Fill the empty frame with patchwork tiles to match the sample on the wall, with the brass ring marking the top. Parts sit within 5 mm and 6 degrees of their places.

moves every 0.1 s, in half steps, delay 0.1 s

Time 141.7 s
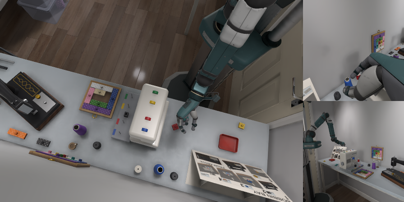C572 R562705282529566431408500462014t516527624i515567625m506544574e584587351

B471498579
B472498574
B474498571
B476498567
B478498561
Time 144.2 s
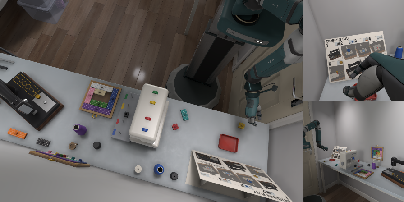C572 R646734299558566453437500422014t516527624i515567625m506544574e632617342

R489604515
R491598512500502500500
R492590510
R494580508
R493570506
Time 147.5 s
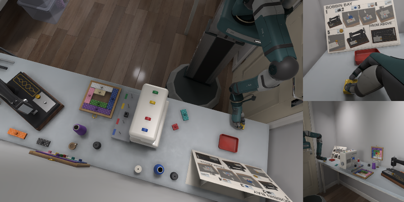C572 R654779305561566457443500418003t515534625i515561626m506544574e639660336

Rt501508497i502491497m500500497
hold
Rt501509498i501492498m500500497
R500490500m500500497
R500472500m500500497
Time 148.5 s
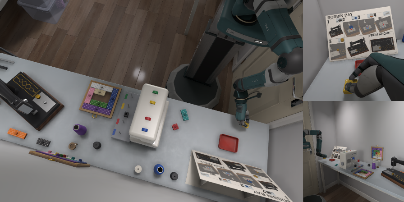C572 R653760303561567457442500419002t515535624i516559625m506544566e638641336

R491396488500504498500m500500497
R491396486
R491396486500502500500
R491396486500502500500
R491396486500502500500
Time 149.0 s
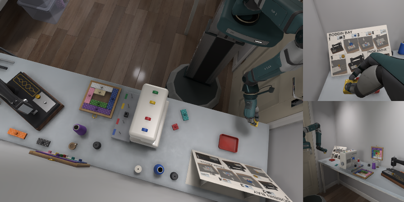C572 R650733300560566455440500420002t515535624i516559625m506544564e635612345

R491398486500502500500
R489404486500502500500
R491412488500502500500
R491422490500502500500
R493434489
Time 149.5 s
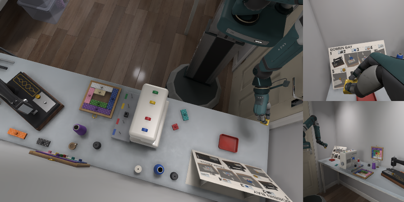C572 R647708296558567454438500422002t515535624i516559625m506544564e631589361

R494446491500502500500
R497464495
R498484498
hold
hold
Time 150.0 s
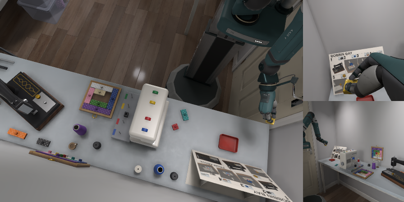C572 R646700295558567453437500422002t515535624i516559625m506544564e630583368

hold
B502500496
B504500488
R500500498 B508500479
B511500471
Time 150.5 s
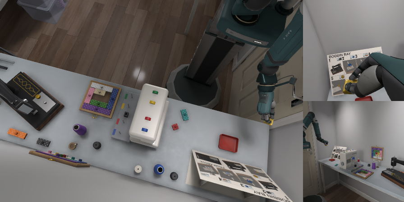C572 R641700293556567451435500424002t515535624i516559625m506544564e627583367

R498500498 B515500463
B517499455
B520499447
B522499441
R498500500 B525499435
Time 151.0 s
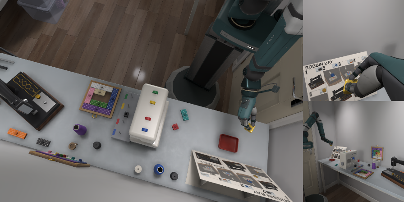C572 R613700285547567442423500437002t515535624i516559625m506544564e611583360

B527498429
B529498424
B530498421
R498500500 B531498419
B532497416
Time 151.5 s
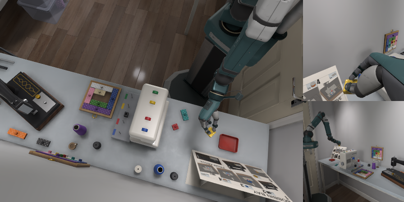C572 R565700282529567432408500461002t515535624i516559625m506544564e584583354

B533497415
B533497416
R498498502498500500500 B533497416
B532497418
B530498421
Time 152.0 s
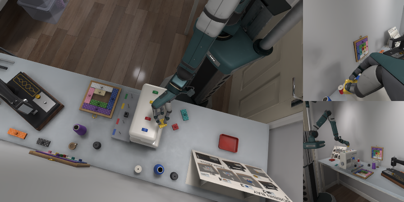C572 R512700294506566425400500491002t515535624i516559625m506544564e553583357

B529498424
B528498427
B526498431
R500500500 B524498438
B521498445
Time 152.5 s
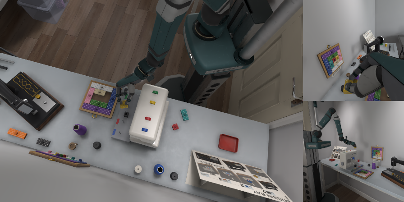C572 R473701317487566426402500517002t515535624i516559625m506544564e529583367

B518499452
B515499459
B513499466
B510499474
R502500500 B506499484
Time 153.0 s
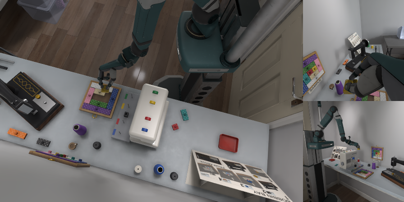C572 R455700333477566429405500531002t515535624i516559625m506544564e517584375

B503499492
hold
hold
Rt500507498i501491497m500501499
R500500500
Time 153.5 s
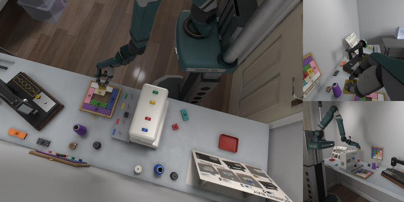C572 R454700335476566429405500532002t515535624i516559625m506545563e516584375

hold
hold
R493518506500502500500 B500500500
R484538510500504500500
R474560512500506500500
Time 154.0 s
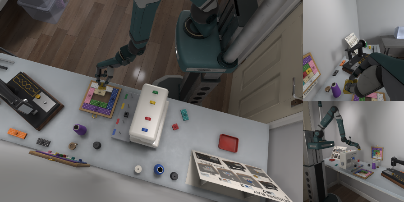C572 R452704335475566429406500533002t515535624i516559625m507545563e513587374

R467574516500506500500
R464588521500508500500
R460596523500508500500
R459602526502508500500
R457604526502508500500
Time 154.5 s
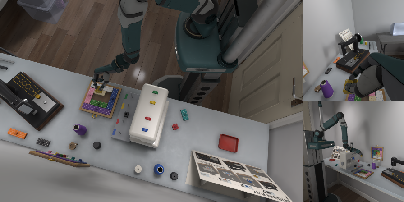C572 R443728340471566431408500539002t515535624i516559625m507545563e495608371

R457602526502508500500
R457600526502508502500
R457600526502508502500
R459596526500508500500
R466588522500506500500
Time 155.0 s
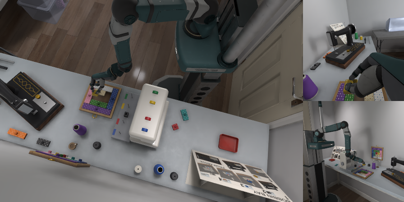C572 R432754346467567433410500544002t515535624i516559625m507545563e484634372

R472580521502504500500
R479568515502504500500
R486556511
R492544508
R495532505
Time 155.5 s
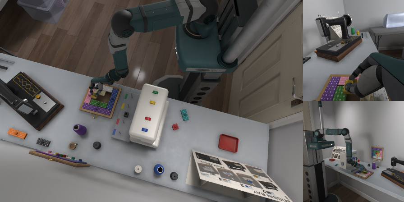C572 R427771348465567435412500547002t515535624i516559625m507545563e481651374

R499516504
hold
hold
hold
R498502500
R498504500498502498500
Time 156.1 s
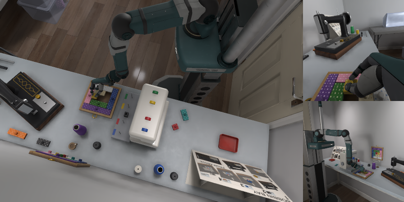C572 R427774349465567435412500547002t515535624i516559625m507545563e481653375

R500508500
R500512502
R500516500
R500516500
R498510500
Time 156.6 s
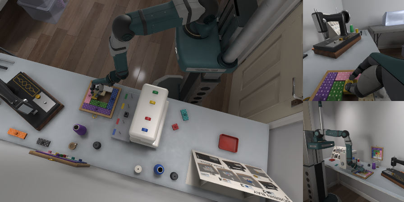C572 R426777349465567434412501548002t515535624i516559625m507545563e481656375

hold
R497500503
hold
R498500500
Rt501508498
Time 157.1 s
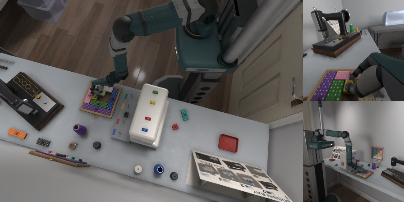C572 R426777349465567435412501548003t515535624i516559625m507545563e481657375

hold
hold
Rt501504499i501496499
Rt500500499i500501500
Rt500498500i500502500
Rt500496500i500504500
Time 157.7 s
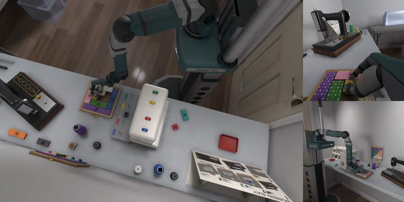C572 R426777349465567435412501548005t515533624i516560625m507545563e481657375

Rt500494500i499506500m500500502
Rt500494500i499506500m500498506
Rt500496500m500499505
Rm500499507
R500490500
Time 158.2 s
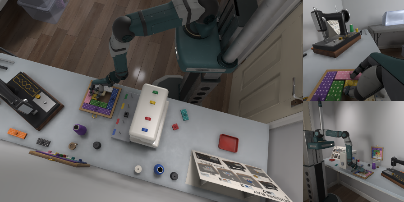C572 R426777349465567435412501548014t515527624i515567625m507544568e481657375

R500470500m500501504
R500448498m500500502
R501428496500498500500m500500502
R502412491
R503400487500498500500m500500502
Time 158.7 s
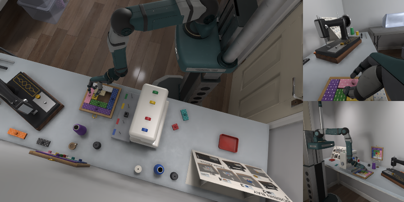C572 R426763348465567435412500547014t515527624i515567625m507544573e482642374

R505392485500496500500
R504390483
R504390481498496500500
R504388481
R504392481500496500500
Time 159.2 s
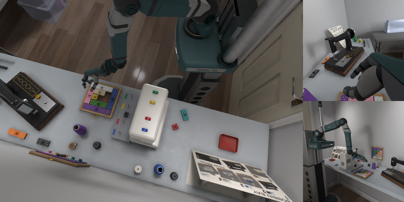C572 R427734345466567433411500545014t515527624i515567625m507544574e489615375

R504398481500496500500
R502406483
R503416485498498500500
R503428487
R501442487500498500500
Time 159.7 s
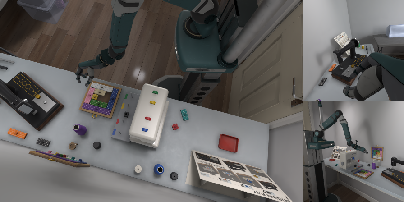C572 R428710341468566432410500543014t515527624i515567625m507544574e502596377

R500460492
R501482496
hold
R500500498
hold
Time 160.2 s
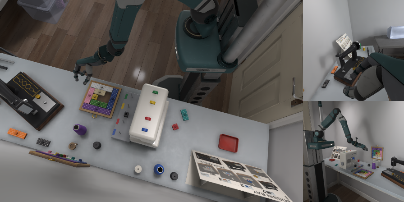C572 R428705340469566432409500542014t515527624i515567625m507544574e505592378

B500500504
B500500517
B500500534
R502500498500500502500 B500500550
R502500498 B500500562
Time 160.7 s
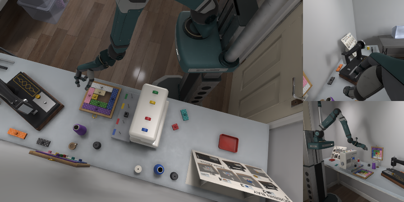C572 R433705327474566429406500534014t515527624i515567625m507544574e507592371

R502500498500500500500 B500500568
B500500568
B500500562
B500500553
R498500502 B500500537
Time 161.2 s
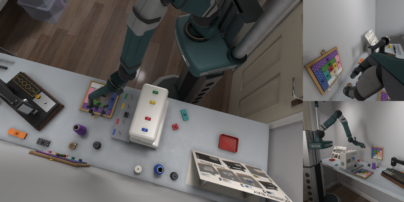C572 R454705295491566425401500512014t515527624i515567625m507544574e515592356

B500500519
R498500502 B496500507
R498500502 B486500507
B473500513
B460499520
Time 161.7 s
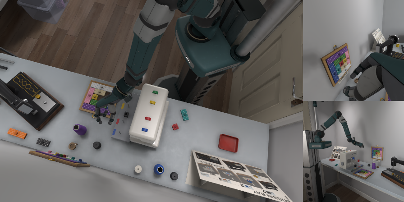C572 R464705291496566425400500506014t515527624i515567625m507544574e523592354

B450499526
R502498502 B442499530
B437498533
B435498536
B436498535
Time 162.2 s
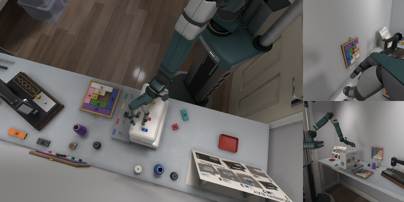C572 R506705290504566425400500495014t515527624i515567625m507544574e556592360

B439498532
B445499529
B454499524
B466499519
B479500512
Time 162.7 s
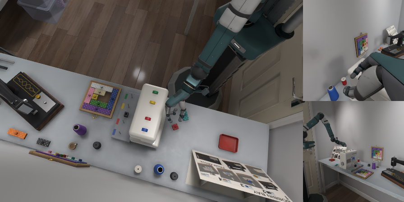C572 R542705294511566426401500485014t515527624i515567625m507544574e585592368

hold
hold
R496502499
R500500500
hold
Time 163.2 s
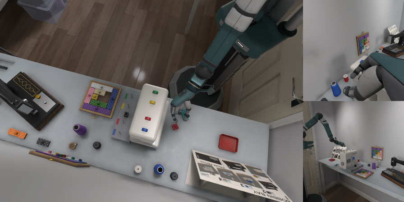C572 R544705295512566426401500485014t515527624i515567625m507544574e587592369

hold
hold
R503514497
R509530496500498500500
R513550495
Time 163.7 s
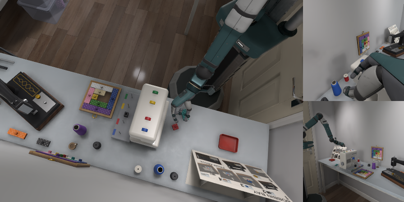C572 R545708294512566426401500484014t515527624i515567625m507544574e586594367

R515566493500496500500
R514582491
R512592491500496500500
R509600494
R503602497
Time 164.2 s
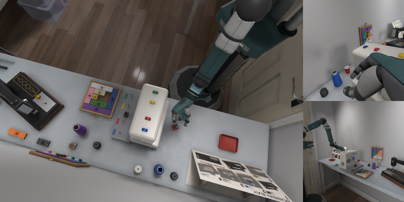C572 R548730292514566427402500481014t515527624i515567625m507544574e581612356

R497602503
R492600508500502500500
R488592511
R486584511500504500500
R489576513
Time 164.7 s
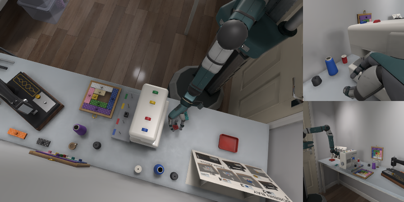C572 R546755293513566426402500482014t515527624i515567625m507544574e575635350

R488564511500504500500
R490552510
R492540508
R493524506
hold
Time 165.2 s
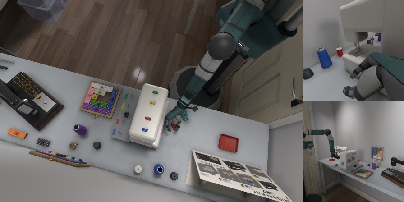C572 R544768295512566426401500484014t515527624i515567625m507544574e573648350

R498500502
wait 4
R498500500
hold
hold
hold
R509508512
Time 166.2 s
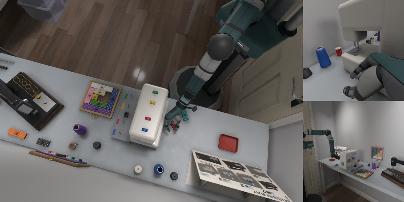C572 R544768295512566426401500484014t515527624i515567625m507544574e573648350

R519516522
R526524531
R528530533
R520534524
R511536514
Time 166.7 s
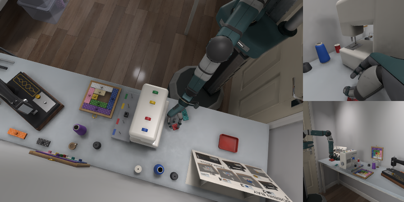C572 R549773302512566426401500484014t515527624i515567625m507544574e573654350

R506532507
R503522503
R500512502
hold
hold
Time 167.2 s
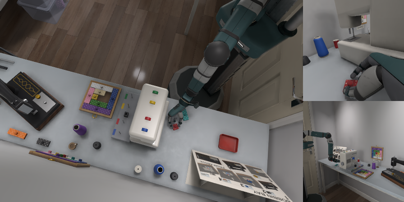C572 R550779303512566426401500484014t515527624i515567625m507544574e573659350

R500500500
Rt500504500i500496500
hold
Rt500504500i500496500
Rt500504500i500495500
hold
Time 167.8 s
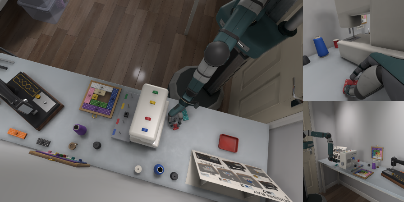C572 R550779303512566426401500484007t515531624i515563625m507544574e573659350

Rt500504500i501495500
Rt500504500i501495500
Rt500504500i500499500
Rt500502499i500497499
Rt501506498i501493497m500500497
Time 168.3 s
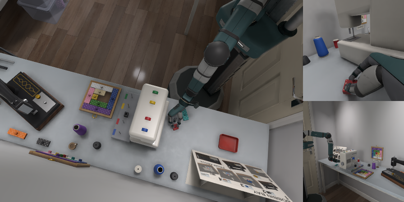C572 R550779303512566426401500484003t515534625i516560626m507544574e573659350

Rt501508497i502490496
Rm500500497
R500496500t500509498i501492498m500500497
R500480500m500500497
R500458500m500500497
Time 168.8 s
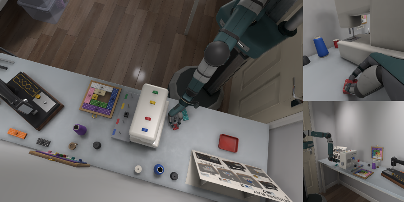C572 R550778303512566426401500484002t515534624i516558625m507544570e573657350

R502436498
R503422497t501509497m500500497
R505406497500498500500
R507396494
R505390493m500500497
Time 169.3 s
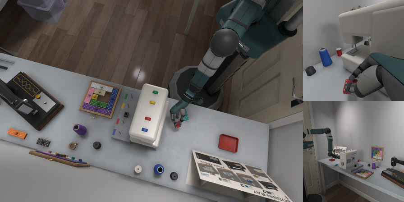C572 R551756302512566426401500483002t515534624i516558626m507544566e574635351

R502390491
R498390490
R491392490t502508498m500501498
R477394489500502500500
R462400488500506500500
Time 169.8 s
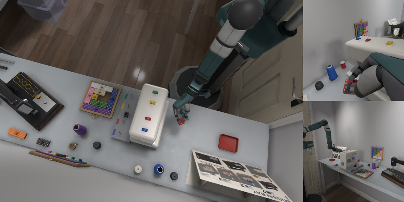C572 R549727300512566426401500484003t515534624i516558626m507545563e580608359

R444410490500508500500
R428420490500510500500
R416432490500512500500
R406444493500512500500
R398456494500514500500
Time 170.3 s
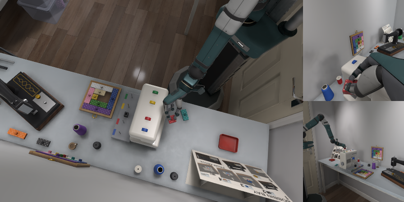C572 R530708298505566425400500493003t516534624i516558625m507545563e580596370

R395466497500514500500
R392476502500514500500
R391484508500514502500
R392494514500514502500
R400502519500514500500
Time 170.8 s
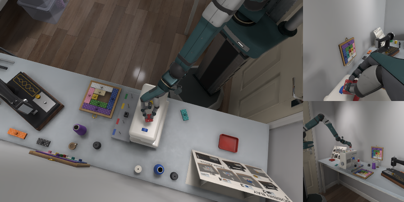C572 R502702298496566425400500505003t516534624i516558626m507545563e573599374

R413512524500512500500
R428518527498510502500
R444524525498508502500
R460526521500506500500
R477518515500504500500
